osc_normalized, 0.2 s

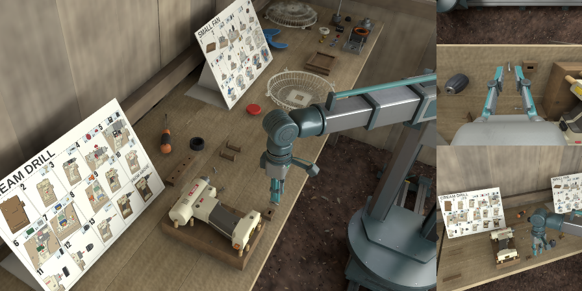R 566 -446 50, 0 12 -99, 100 4 0, 21. Base. Camera 1345 -275 920, -67 -31 -67, -46 89 5

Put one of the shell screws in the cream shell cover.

[0.004, -0.047, -0.099, 0.043, 0.000, 0.011, 0.56, 0.000, 0.000, 0.000]
